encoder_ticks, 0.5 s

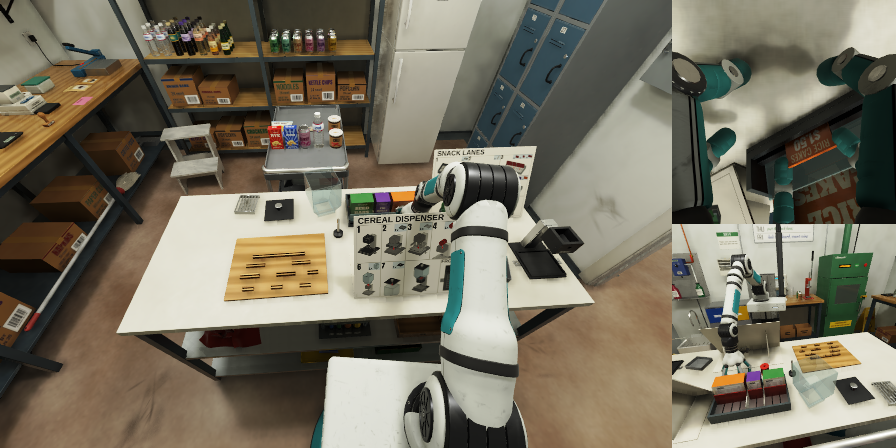R joints 7 55 82 8 28 -20, 737 -61 32, 26 3 -97, 96 13 26, 87, tips 0 -52 147, 50 -16 147, 31 42 147, -31 41 146, -49 -16 147. Torso joints 771. Base. Camera 21 192 854, 65 4 -76, 7 -100 0
2122,2677,2982,2134,2369,1817,87,0,-52,147,50,-16,147,31,42,147,-31,41,146,-49,-16,147,771,0,0,2048

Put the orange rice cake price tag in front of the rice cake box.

2121,2680,2977,2133,2371,1820,97,0,-60,147,58,-19,147,29,50,146,-30,50,146,-58,-18,147,771,0,0,2048
